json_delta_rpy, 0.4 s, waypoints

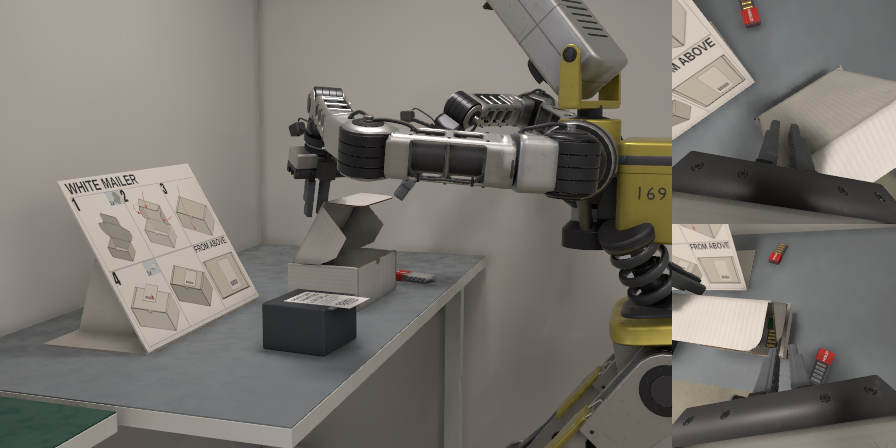R 423 -167 960, 57 17 -81, 31 -95 2, 14. L 538 21 943, 22 -23 -95, -72 -70 0, 14. Base. Camera -100 1567 1143, 36 -92 -14, -93 -36 -1

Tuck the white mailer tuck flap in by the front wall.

{"right": {"position": {"x": 20.5, "y": 62.4, "z": 28.5}, "rotation": {"roll": 0.7, "pitch": 1.5, "yaw": 9.4}}, "left": {"position": {"x": -0.3, "y": 0.6, "z": -1.8}, "rotation": {"roll": 0.2, "pitch": 0.1, "yaw": 0.0}, "grip": 0.13}}
